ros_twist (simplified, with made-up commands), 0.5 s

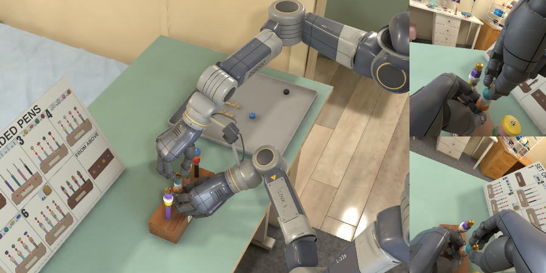R 557 -33 156, -1 -1 -100, 79 61 -1, 6, tips 14 36 124, 24 57 126, 6 57 125, -10 40 62, -21 39 56. L 558 -33 86, 74 -36 -57, -43 -90 0, 5, tips 15 -38 124, 22 -56 125, 4 -60 124, -12 -54 122, -27 -55 109. Base. Camera 393 808 1111, 9 -71 -70, -99 -12 0

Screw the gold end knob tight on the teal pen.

right_twist: {linear: {x: 0.000, y: 0.002, z: -0.001}, angular: {x: 0.00, y: 0.00, z: -1.83}}
right_gripper: {position: 0.000}
right_thumb: {thumb_x: 0.000, thumb_y: 0.000, thumb_z: 0.000}
right_index: {index_x: 0.000, index_y: 0.000, index_z: 0.000}
right_middle: {middle_x: 0.000, middle_y: 0.000, middle_z: 0.000}
right_ring: {ring_x: -0.002, ring_y: 0.002, ring_z: -0.001}
right_little: {little_x: -0.001, little_y: 0.002, little_z: -0.001}
left_twist: {linear: {x: 0.000, y: 0.000, z: 0.000}, angular: {x: 0.00, y: 0.00, z: 0.00}}
left_gripper: {position: 0.000}
left_thumb: {thumb_x: 0.000, thumb_y: 0.000, thumb_z: 0.000}
left_index: {index_x: 0.000, index_y: 0.000, index_z: 0.000}
left_middle: {middle_x: 0.000, middle_y: 0.000, middle_z: 0.000}
left_ring: {ring_x: 0.000, ring_y: 0.000, ring_z: 0.000}
left_little: {little_x: 0.000, little_y: 0.000, little_z: 0.000}
cmd_vel: {linear: {x: 0.000, y: 0.000}, angular: {z: 0.000}}
